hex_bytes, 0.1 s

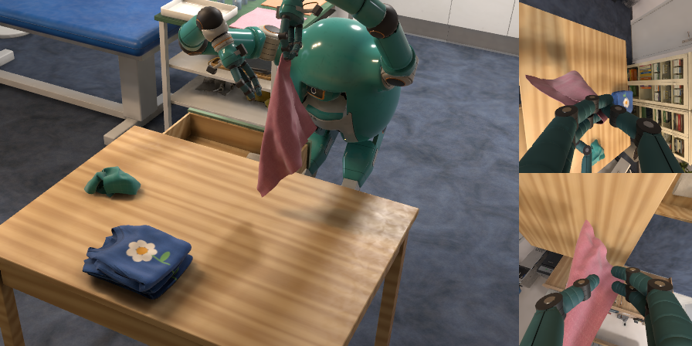R 4 922 1805, 52 74 -42, 30 30 91, 15, tips 0 -17 146, 12 16 147, -12 15 146. L 92 774 1740, -8 74 -66, -45 -62 -64, 0, tips 0 3 145, 12 2 145, -12 -6 148. Base. Camera 1978, 1 55 84, 100 -2 0

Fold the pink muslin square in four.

800800800800800800CF7800800800800800800800800800800800800800800800FFF800800800800800800800800800800800800
